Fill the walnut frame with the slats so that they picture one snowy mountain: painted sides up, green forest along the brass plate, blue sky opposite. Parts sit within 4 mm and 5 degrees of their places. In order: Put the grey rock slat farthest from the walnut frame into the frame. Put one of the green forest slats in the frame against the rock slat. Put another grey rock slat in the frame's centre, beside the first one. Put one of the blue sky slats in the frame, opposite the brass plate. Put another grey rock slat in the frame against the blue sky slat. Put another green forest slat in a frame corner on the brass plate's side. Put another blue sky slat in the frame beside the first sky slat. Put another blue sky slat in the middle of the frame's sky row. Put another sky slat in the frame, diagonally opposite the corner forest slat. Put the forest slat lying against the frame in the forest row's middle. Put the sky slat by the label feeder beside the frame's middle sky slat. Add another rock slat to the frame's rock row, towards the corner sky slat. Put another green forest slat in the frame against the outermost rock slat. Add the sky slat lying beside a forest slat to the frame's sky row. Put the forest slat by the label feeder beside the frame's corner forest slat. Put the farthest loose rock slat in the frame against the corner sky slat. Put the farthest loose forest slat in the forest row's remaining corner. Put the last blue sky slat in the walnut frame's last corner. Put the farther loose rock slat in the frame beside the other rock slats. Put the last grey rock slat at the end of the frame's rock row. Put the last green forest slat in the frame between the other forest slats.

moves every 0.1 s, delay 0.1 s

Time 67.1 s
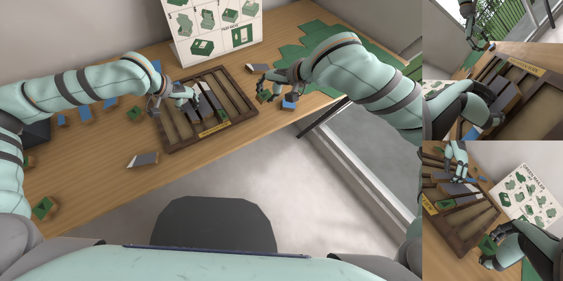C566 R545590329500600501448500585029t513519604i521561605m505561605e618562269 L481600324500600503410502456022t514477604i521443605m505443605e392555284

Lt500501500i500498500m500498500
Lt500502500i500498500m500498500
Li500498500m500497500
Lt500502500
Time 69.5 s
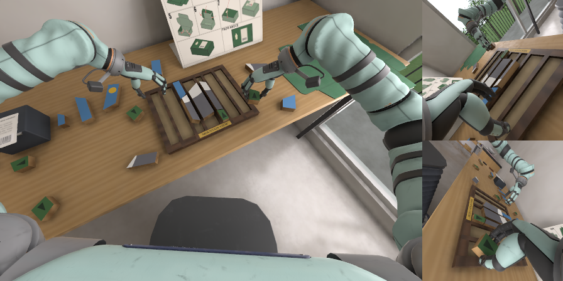C566 R535590329496600499400496509029t513519604i521560605m505561605e608566277 L449590333500600502405501468053t513494604i520428605m505428605e380546272

R493498499500481501500 L452498511500506501500
R494498500500481501500t500516496m499492498 L452499511499505501500
R494500500500481501500 L452500511499505500500
R494506499501481501500 L452502511500505500500
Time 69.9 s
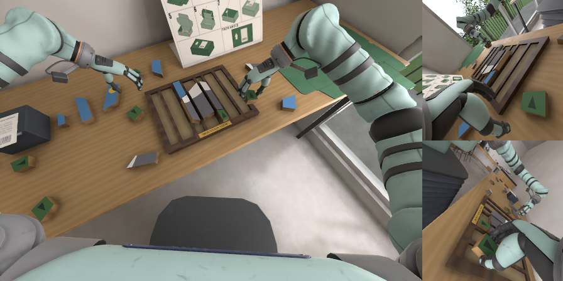C566 R532590329495600498402495479029t513519604i521560605m505561605e602565283 L428590338500600501403500476053t513494604i520428605m505428605e377545267

R496511499501482501500 L453507510500505501500
R498510499500487501500 L460514508500505501500
R499507499500493500500 L470519506499505501500
R500504498501497500500 L482515504499504502500
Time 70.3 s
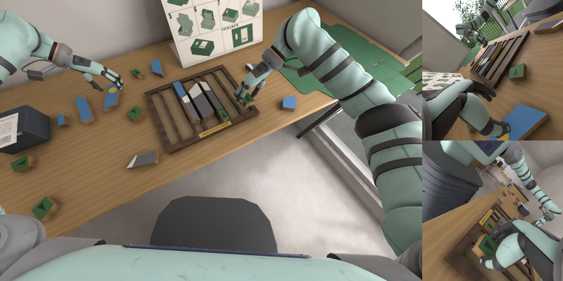C566 R530594329494600497410494457029t512519604i521560605m505561605e596566286 L409595342501600501401502484053t513494604i520428605m505428605e378548268

L492509502500502502500
L498503500
R501498499
hold
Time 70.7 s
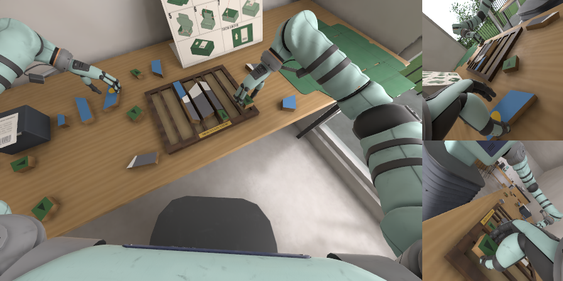C566 R530595329494600498411494456029t512519604i521560605m505561605e595567286 L404599344500600500401500487053t513494604i520428605m505428605e380551270

hold
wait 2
R502498499
R503498499 L502497498
hold
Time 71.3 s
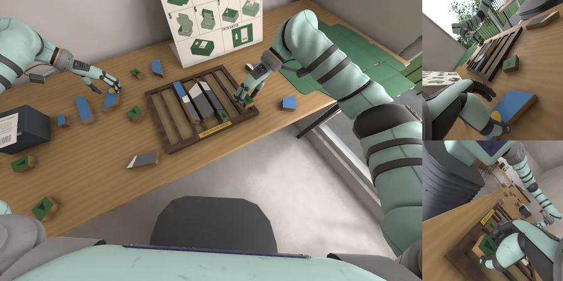C566 R530595329494600498410494456029t512519604i521560605m505561605e595567286 L405599344500600500401500487053t513494604i520428605m505428605e380551271

L501498499
hold
hold
R523491496501499498500 L511486496500499500500t500498500i500501500
R543485494502499496500e524489489 L522474493500497500500t500493500i500503500m500503500
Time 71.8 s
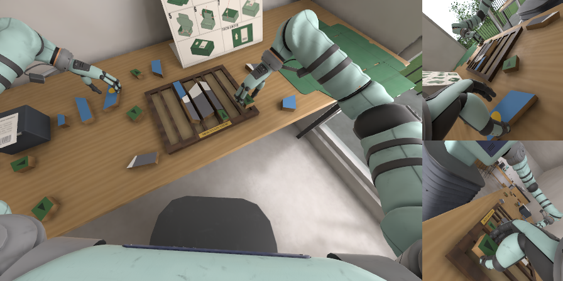C566 R532595329495600498411494456029t512519604i521560605m505561605e596567286 L405598343500600500401500486053t513494604i520428605m505428605e380551270

R539486493502500496500 L534475490500495500500t500497500m500502500
R524490495 L542484489500495500500t500495500m500502500e498490497
R510494498 L546493488500495499500t500501500i500501500m500502500
L550497488500495499500t500501500
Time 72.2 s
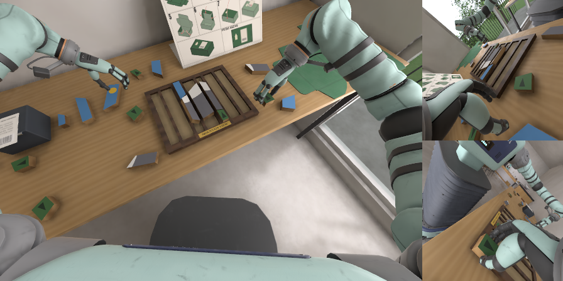C566 R545590328499600500411499455029t512519604i521560605m505561605e604563282 L420590340499600500402499479046t513489604i520431605m505430605e377546268

R501499500500500499500 L552499487500495499500
R501498499 L552498486500495499500
L553498486500495499500
Rt502516496i498492499 L553498486500495499500
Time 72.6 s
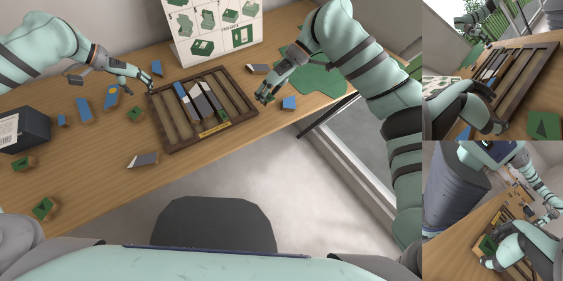C566 R546590327500600500411500455029t512519604i521560605m505561605e605562282 L443590334499600500404499472046t513490604i520431605m505431605e379545269

L553498487500495499500
L552499487500494500500
L552499486500494500500
L550498487501495499500
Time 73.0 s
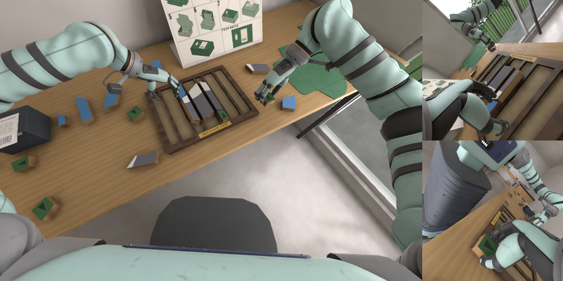C566 R546590328500600500411500455029t513519604i520561606m504561605e605562282 L466590329499600500407499463046t513490604i520431605m505431605e385547277

L542500489501495499500
L532503491500495499500
L521504493500497499500
L511505496500498500500
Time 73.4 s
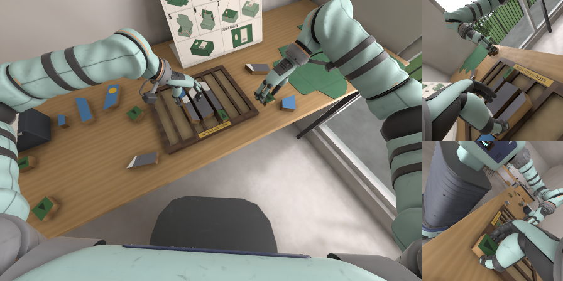C566 R546590327500600500411500455029t513519604i520561606m504561605e604562282 L483591325500600500410500457046t513490604i520431605m505431605e393549286

L504503498
hold
hold
hold
hold
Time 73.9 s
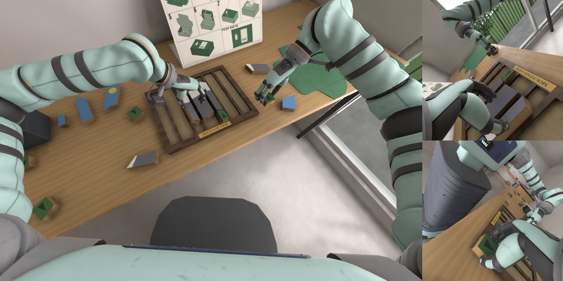C566 R546590327500600500411500455029t513519604i520561606m504561605e604562282 L485593325500600500410500456046t513490604i520431605m505431605e396550288

hold
R499498499 L498499499
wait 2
R500499499 L500499499
hold
Rt500516496m501492497 L500500499
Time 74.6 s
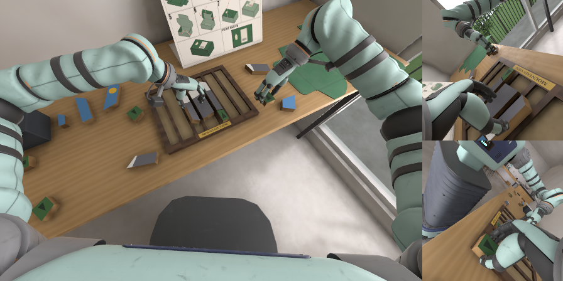C566 R546590328500600500411500455029t513519604i520561606m504561605e604562282 L484593325500600500410500456046t513490604i520431605m505431605e395551288

L500506498
L499512498
L499511499
L500507499
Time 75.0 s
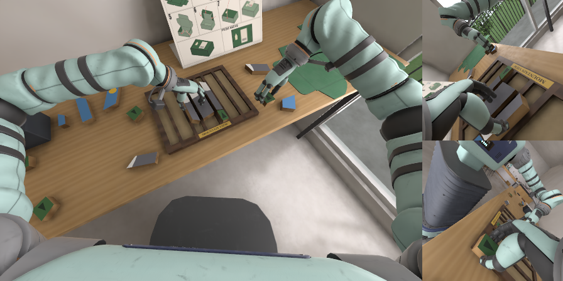C566 R546590328500600500411500455029t512519604i520561606m506561605e604562282 L484596324500600500410499456046t513490604i520431605m505431605e395552287

L502503500
L503500501
L503498501
L503498500
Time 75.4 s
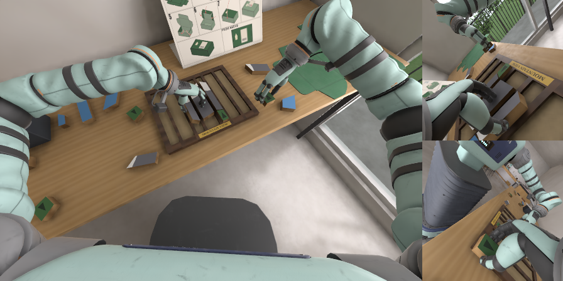C566 R546590328500600500411500455029t512519604i520561606m506561605e604562282 L485599325500600500410499456046t513490604i520431605m505431605e396554288

L503498500
L503498500
hold
L500499499
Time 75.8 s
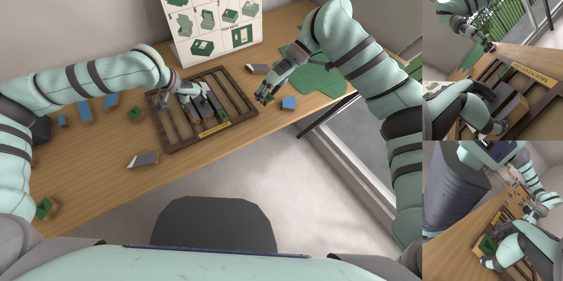C566 R546590328500600500411500455029t512519604i520561606m506561605e604562282 L486598325500600500410499456046t513490604i520431605m505431605e397554288

L496499497
L492498495
L493496496
L497493498
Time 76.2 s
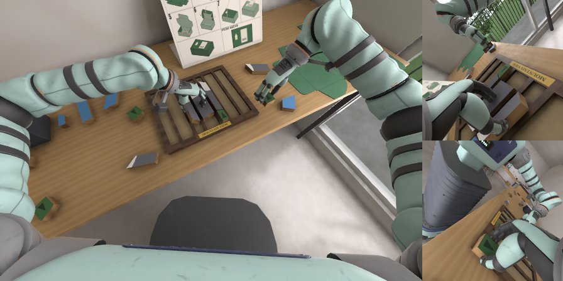C566 R546590328500600500411500455029t512519604i520561606m506561605e604562282 L485598325500600500410500456046t513490604i520431605m505431605e395554287

Rt502516496m499492498 L500484499
L501478499
L500484498
hold
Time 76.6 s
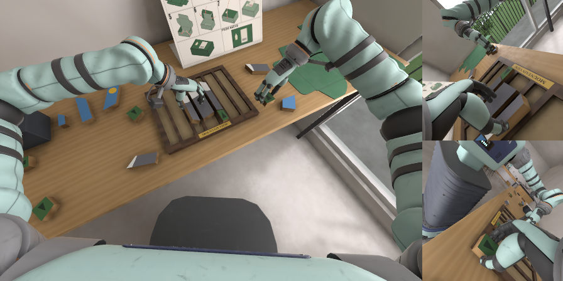C566 R546590328500600500411500455029t512519604i520561606m505561605e604562282 L484593324500600500410500456046t513490604i520431605m505431605e395550287

hold
hold
L502499500t500495500i500505500m500505500
L503498500
